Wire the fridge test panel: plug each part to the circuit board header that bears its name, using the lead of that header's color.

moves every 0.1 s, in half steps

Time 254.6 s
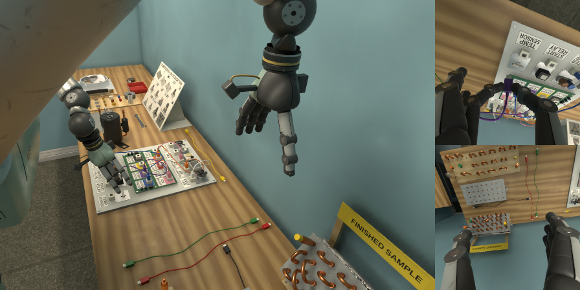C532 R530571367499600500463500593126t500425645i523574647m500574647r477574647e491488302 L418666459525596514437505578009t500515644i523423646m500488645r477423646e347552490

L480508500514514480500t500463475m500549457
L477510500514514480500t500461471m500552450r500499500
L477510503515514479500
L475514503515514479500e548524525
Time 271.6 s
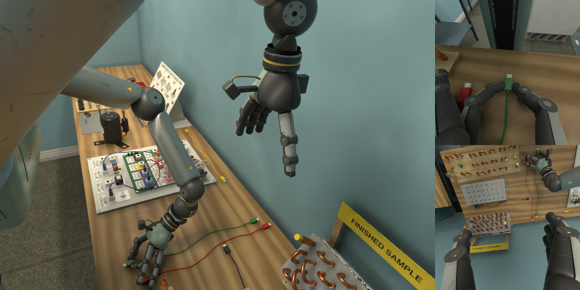C532 R530571367499600500463500593126t500425645i523574647m500574647r477574647e491488302 L448698395434564460452505587008t500516644i523402633m500489645r477402633e456588447

Lt500470483i500506505m500539472r500506505
L499502499i500506505m500540472r500506505
Lt500470483i500507505m500541471r500506505
Lr500507505
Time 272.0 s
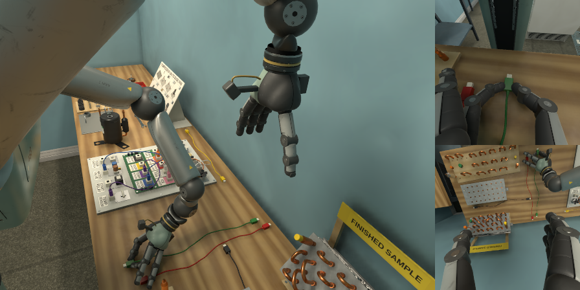C532 R530571367499600500463500593126t500425645i523574647m500574647r477574647e491488302 L448698395435564459452506587009t500515644i523408638m500489646r477405636e456588448

hold
L497498500t500466479i500502501m500546464
L497480503501500499500t500459471i500503502m500552450
L497456511503500497500t500458469i500503502m500553447r500505503
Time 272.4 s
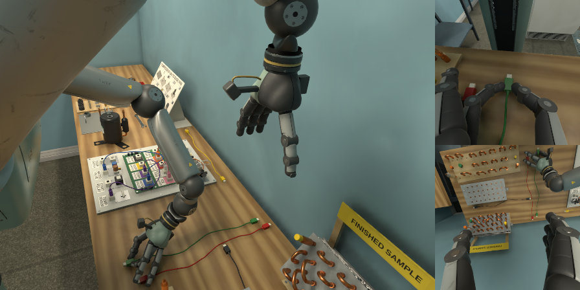C532 R530571367499600500463500593126t500425645i523574647m500574647r477574647e491488301 L448695395435564459452507587008t500515644i523413641m500489645r477410639e455587450

L499434530505500489500t500460471i500503502m500552451r500504503
L496422550510500479500t500464477i500503502m500548460r500506504
L498426568514498472500t500469482i500504502m500544468r500507504
L498432582518498467500t500474487m500538476r500503502
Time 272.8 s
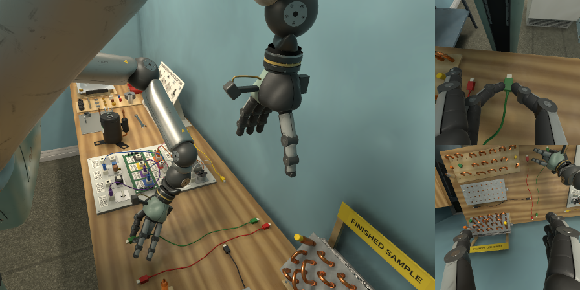C532 R530571367499600500463500593126t500425645i523574647m500574647r477574647e491488301 L449680408448578465452507587008t500515644i523417644m500489646r477417643e449573468

L500442589518500467500t500479490i500501500m500531482
L500450592516500466500t500477489i500501500m500534479
L500456598516500466500r500497498
L499462596518500467500t500478490i500502501m500531482
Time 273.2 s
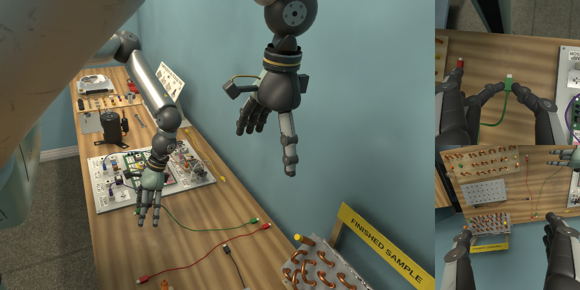C532 R530571367499600500463500593126t500425645i523574647m500574647r477574647e491488301 L449670429470592476454508588009t500515644i523419644m500489646r477415642e432558485

L500468598518500467500i500502501r500497498e400468554
L500472600518498467500t500476488m500534479e392482548
L502476602516498466500e380498540
L502478602516500466500t500478490i500501500m500531482e379500530
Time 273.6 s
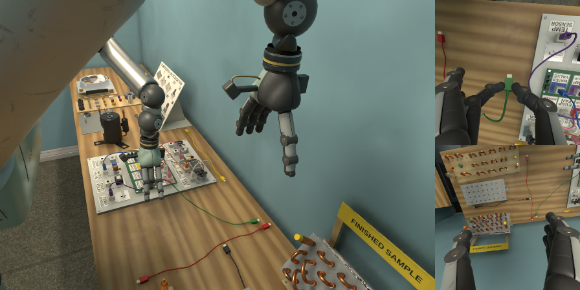C532 R530571367499600500463500593126t500425645i523574647m500574647r477574647e490488301 L450665448491599486455509589009t500516644i523420645m500489646r477414642e408553496

L502482605518500467500
L502484602518500467500i500501500
L503486600517498469500i500502500
L504490602517498469500
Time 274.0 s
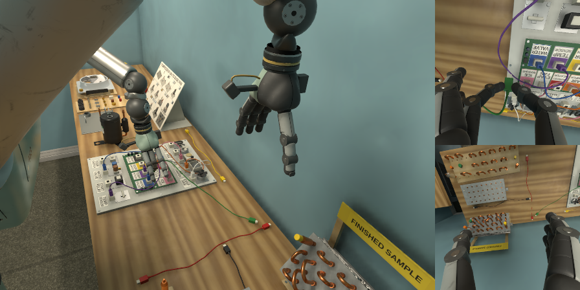C532 R530571367499600500463500593126t500425645i523574647m500574647r477574647e490488302 L451661474518598500456508590009t500516644i523423645m500489646r477414642e381553499

L504494602517498469500
L503496603517500469500t500476488i500499500m500534479r500497498
L504498605517500469500t500471484m500540472
L504500602515500470500t500468481m500544466
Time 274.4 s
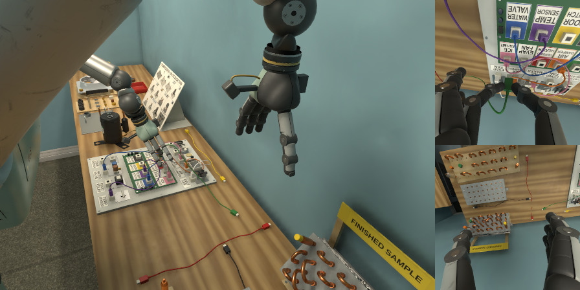C532 R530571367499600500463500593126t500425645i523574647m500574647r477574647e491488302 L453661497539591511458507590009t500515644i523422645m500489646r477414642e362554496

L503504603515498470500t500464477m500548459
L504508602515498473500t500461473m500551452
L503516603515500473500t500459469m500554445
L504522602512500476500
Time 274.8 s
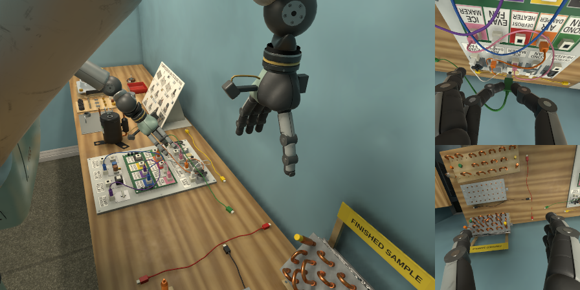C532 R530571367499600500463500593126t500425645i523574647m500574647r477574647e491488302 L453664521556580520459506591008t500514644i523422645m500488646r477414642e356555494

L504530599508500483500t500459470
L506538589t500460471
L505546575503500497500
L505550555
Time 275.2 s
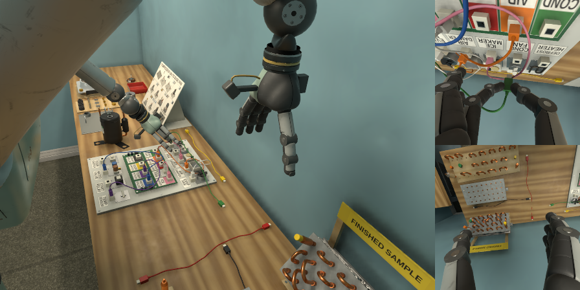C532 R530571368499600500463500593126t500425645i523574647m500574647r477574647e491488302 L455672540560577522459505591008t500514643i523422645m500488646r477414642e366558497

L500542528500498500500e547532506
L499530510t500462473i500501500m500553448
L496518501t500465477i500502501m500551455r500498499
L499508499t500468481i500505502m500546465r500501500
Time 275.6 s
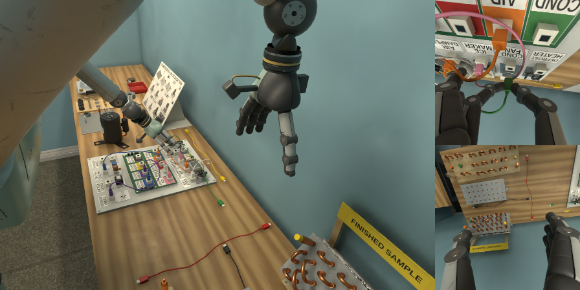C532 R530571367499600500463500593126t500425645i523574647m500574647r477574647e491488301 L455679543560577523459506591008t500514643i523423645m500488646r477413641e373563498

L499504499t500473486i500506503m500540473r500502501
Lt500478490i500504502m500533480r500501501
Lt500479490i500500499m500532481r500503501
Li500497499r500501500
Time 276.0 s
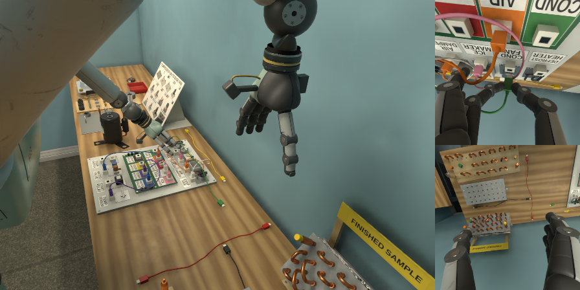C532 R530571367499600500463500593126t500425645i523574647m500574647r477574647e491488301 L455679543560577523459506591009t500515644i523427647m500488646r477417643e374563498

hold
Li500497499r500502501
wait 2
L500496497
L501496496
